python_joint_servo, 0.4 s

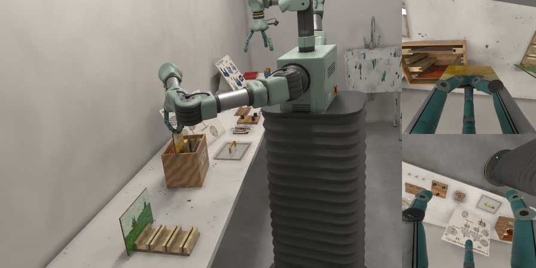R joints -8 128 24 97 -91 119 70, 371 -426 488, 0 0 -100, 0 100 0, 142, tips 0 -82 147, 71 41 147, -71 41 147. L joints 85 49 -70 102 -142 135 140, 496 278 278, 2 1 -100, -74 67 -1, 0, tips 0 6 146, 5 -3 146, -11 -6 146. Torso joints 474. Base. Camera -354 1520 786, 48 -81 -34, -87 -47 -13
right.servo_j([-0.144, 2.229, 0.417, 1.691, -1.595, 2.074, 1.217])
right.gripper.move(0.142)
right.move_thumb(0.000, -0.082, 0.147)
right.move_index(0.071, 0.041, 0.147)
right.move_middle(-0.071, 0.041, 0.147)
left.servo_j([1.479, 0.847, -1.214, 1.787, -2.475, 2.358, 2.444])
left.gripper.move(0.000)
left.move_thumb(0.000, 0.006, 0.146)
left.move_index(0.005, -0.003, 0.146)
left.move_middle(-0.011, -0.006, 0.146)
torso.move(0.474)
base.move(0.000, 0.000, 0.000)

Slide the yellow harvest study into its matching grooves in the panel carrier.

right.servo_j([-0.141, 2.226, 0.417, 1.696, -1.596, 2.072, 1.222])
left.servo_j([1.515, 0.543, -1.260, 1.530, -2.521, 2.319, 2.542])
left.gripper.move(0.019)
left.move_thumb(0.000, -0.015, 0.132)
left.move_index(-0.020, 0.011, 0.125)
left.move_middle(0.016, 0.010, 0.126)
torso.move(0.475)
